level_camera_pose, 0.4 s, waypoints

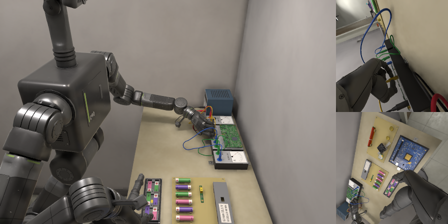R -59 584 501, 34 29 90, 17 92 -36, 96, tips 15 -12 123, 21 106 124, 4 106 125, -13 107 122, -28 104 102. L 245 777 1084, 93 36 -2, 2 0 100, 1, tips 18 -35 107, 19 -56 109, 7 -45 62, -11 -43 56, -22 -42 51. Base. Camera 835, 0 52 85, 100 -1 0
R485646375534529590517592464096t500500500i500500500m500500500r500500500l500500500 L561694521593536498502500600001t500500500i500500500m500500500r500500500l500500500 B500500500

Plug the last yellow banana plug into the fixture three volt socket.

L561694521593536498502500600011t499507500i499492499m500500504r501502502l501500500
